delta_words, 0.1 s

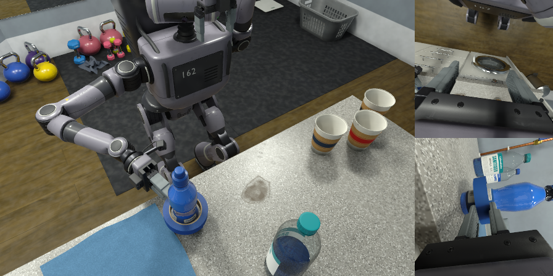R -101 653 374, 73 7 -68, 6 -100 -4, 24. L 21 429 803, 0 100 0, 85 0 53, 94. Camera 1618, -1 75 66, 100 1 0

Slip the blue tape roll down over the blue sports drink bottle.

R down 11 tipaway 3 tipleft 4 close 24 L right 0
